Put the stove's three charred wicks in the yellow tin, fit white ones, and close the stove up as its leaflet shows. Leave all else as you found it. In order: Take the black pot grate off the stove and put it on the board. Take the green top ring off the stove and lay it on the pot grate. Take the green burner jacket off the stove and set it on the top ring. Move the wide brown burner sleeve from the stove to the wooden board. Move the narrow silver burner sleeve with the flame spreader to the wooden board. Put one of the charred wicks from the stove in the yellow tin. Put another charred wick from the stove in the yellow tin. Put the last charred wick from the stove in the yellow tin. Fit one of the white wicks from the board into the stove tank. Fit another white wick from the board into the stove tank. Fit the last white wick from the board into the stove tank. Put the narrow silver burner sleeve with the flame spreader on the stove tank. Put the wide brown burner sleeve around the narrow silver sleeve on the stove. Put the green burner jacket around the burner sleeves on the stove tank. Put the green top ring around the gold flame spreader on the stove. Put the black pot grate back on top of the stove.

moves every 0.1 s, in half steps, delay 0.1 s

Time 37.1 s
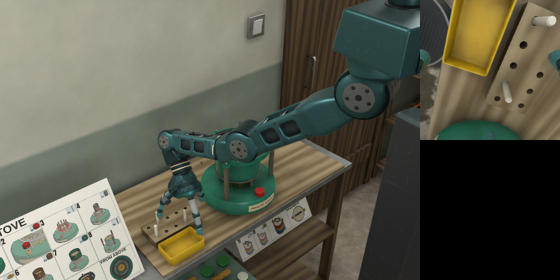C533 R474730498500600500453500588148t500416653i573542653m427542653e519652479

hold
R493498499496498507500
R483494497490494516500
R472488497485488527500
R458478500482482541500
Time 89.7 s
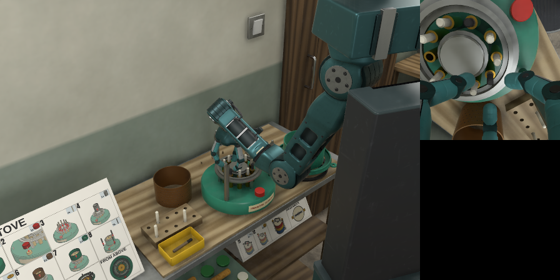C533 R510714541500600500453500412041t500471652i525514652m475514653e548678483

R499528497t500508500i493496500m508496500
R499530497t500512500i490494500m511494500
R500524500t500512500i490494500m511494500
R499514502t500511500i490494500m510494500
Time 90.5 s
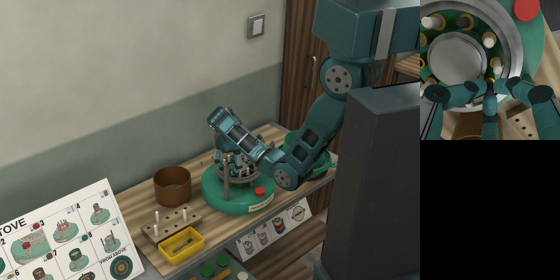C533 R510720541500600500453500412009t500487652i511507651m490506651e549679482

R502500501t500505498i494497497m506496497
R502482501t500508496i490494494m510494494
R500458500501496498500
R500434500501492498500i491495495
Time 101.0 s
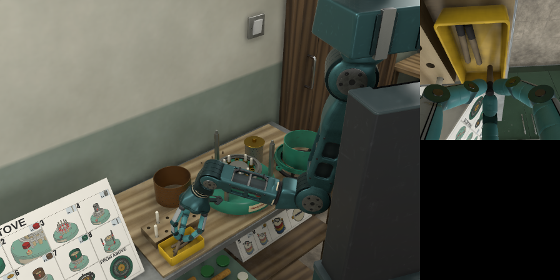C533 R472732480465589472515476404011t500486652i512507651m489507651e559683465

R497484540522494476500t500486501i513507501m487508501
R497486543523496474500
R497486543524496472500t500492501
R497490543522494471500t500497500m496502500
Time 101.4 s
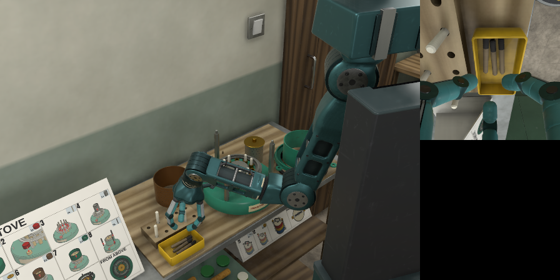C533 R472729489483598487515489402038t500472653i524514652m477514652e548681466

R498490546521494473500m498501500
R497488555517494480500
R497488562513494487500
R500496554507494493500
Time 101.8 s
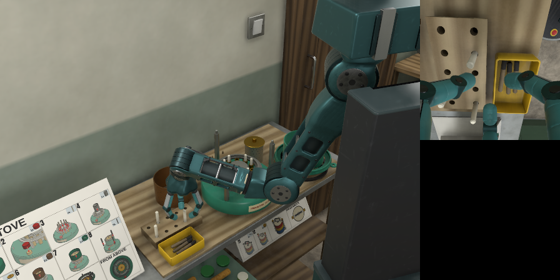C533 R471727501499600499519499402041t500471652i525514652m475514652e539678469

R500504538502494497500
R500504519
hold
hold
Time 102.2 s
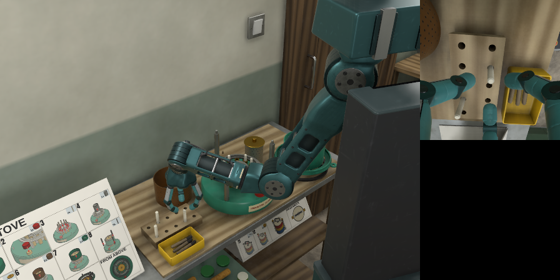C533 R471727507500600499521499402041t500471652i525514652m475514652e538677471

hold
hold
R504516500t500503500i498499500m502499500
R506528501t500508500i493496500m507496500
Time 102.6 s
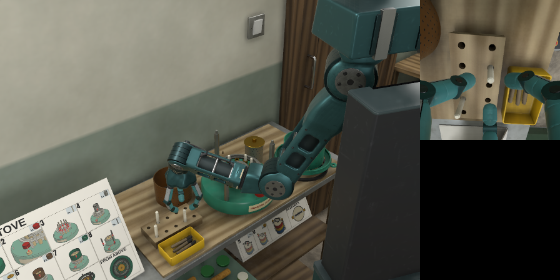C533 R472728506500600500521500402040t500472652i525514652m475514652e538677471

R504530500502500501500t500512500i490494500m510494500
R500524500t500512500i490494500m510494500
R500516500t500511500i490494500m510494500
R500506500t500503499i496498499m504498499
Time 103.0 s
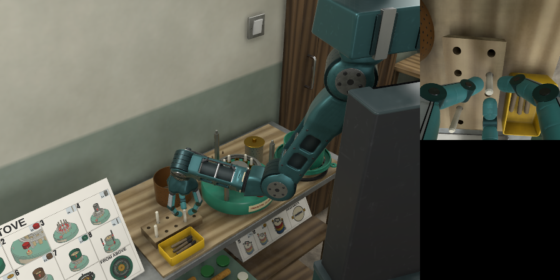C533 R472734506500600500521500402015t500485653i514508653m485508653e539677471

R500502500t500506497i492495496m508495496
R500502500t500502500i497498500m503498500
R500502500t500503500i497498499m503498499
R500498500t500505498i494497497m506497497
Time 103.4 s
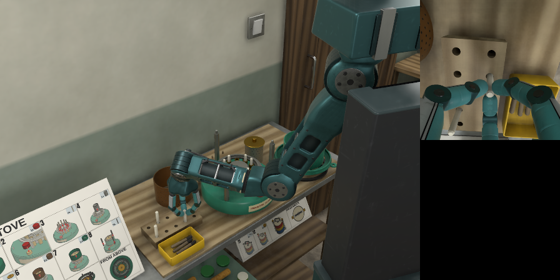C533 R472734507500600500521500402007t500488652i510506652m489506652e540677471

R500484500t500508496i490494494m510494494
R500464500500502500500m509495495
R501440503500508500500i491495495
R505426510500516500500
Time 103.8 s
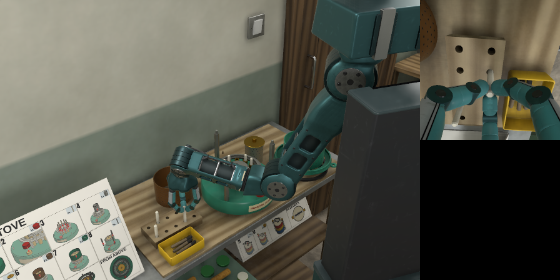C533 R472727507500600500519501402005t500489652i509505651m490506651e539677471

R515428533498524499500
R529438555498526499500
R544452574500528500500
R556462581500530500500
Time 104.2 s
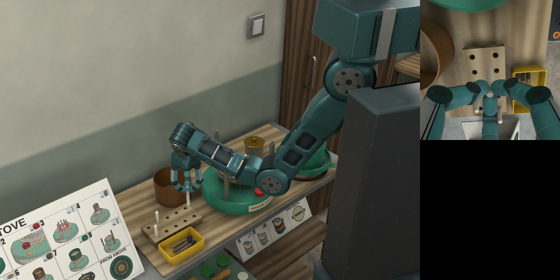C533 R476714515499600500503500400005t500489652i509505651m490506651e537676474

R566466580499530497500
R573466573501528498500
R578468564500528500500
R583470556500530500500
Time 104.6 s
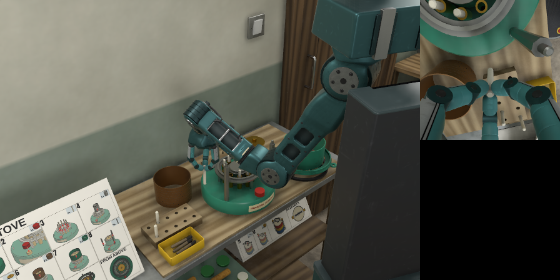C533 R493706533499600500479500402005t500489652i509505651m490506651e540676482

R583472544501528498500
R578476534501524498500
R555492522500518500500
R532506513500512500500
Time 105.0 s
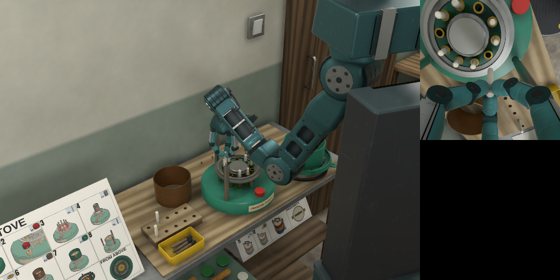C533 R508702540499600500463500407005t500489652i509505651m490506651e544676485

R514520504501506498500
R504528500
R500520500
hold
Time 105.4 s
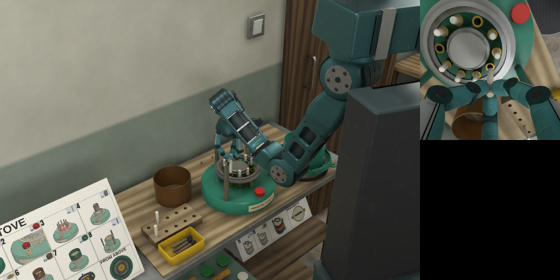C533 R511706541499600500459500409005t500489652i509505651m490506651e547678484

hold
R500500500
hold
R498502499501502498500
R498504499
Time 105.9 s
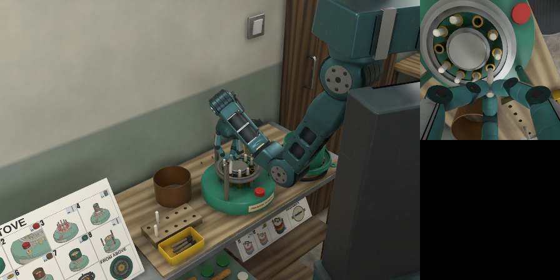C533 R511706541499600501459500409005t500489652i509505651m490506651e547678484

R500512500
R502522501
R502530501498504499500
R500536500500508500500
